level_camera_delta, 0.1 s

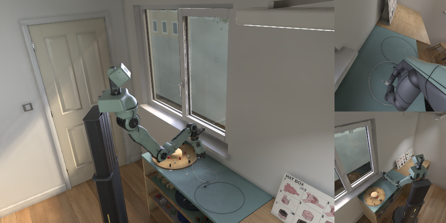R 198 1216 1794, 5 92 38, 31 35 -89, 0, tips 22 44 128, 25 65 131, 8 54 76, -13 52 67. Base. Camera 1381, -3 41 91, 100 6 0

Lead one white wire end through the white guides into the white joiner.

R521459511517502499501t504515492i503484490m500500500 B500500500
